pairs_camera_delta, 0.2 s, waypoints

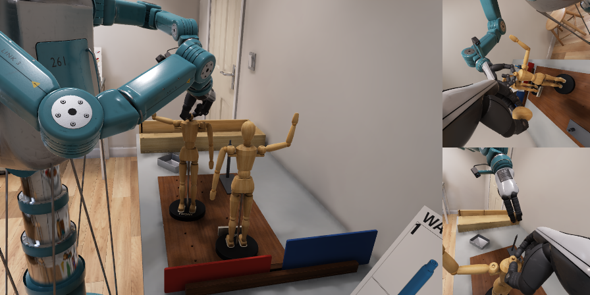R -80 -77 880, -40 72 57, 60 -27 75, 5, tips 18 32 107, 18 58 108, 6 44 67. L -46 -161 997, 42 84 34, 0 -37 93, 24, tips 16 -28 124, 24 -67 125, 6 -67 125. Base. Camera 1333, 6 -93 -36

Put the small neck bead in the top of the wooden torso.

R: position x=+0 y=+5 z=+2 rotation rx=+0.5 ry=+0.1 rz=-0.1 grip=-2 thumb thumb_x=+0 thumb_y=+1 thumb_z=-1 index index_x=+0 index_y=-2 index_z=-2 middle middle_x=+0 middle_y=+0 middle_z=+0 | L: grip=-15 thumb thumb_x=+1 thumb_y=-9 thumb_z=-2 index index_x=+0 index_y=+5 index_z=-1 middle middle_x=+0 middle_y=+4 middle_z=-1 | base forward=+0 left=+0 turn_left=+0.0
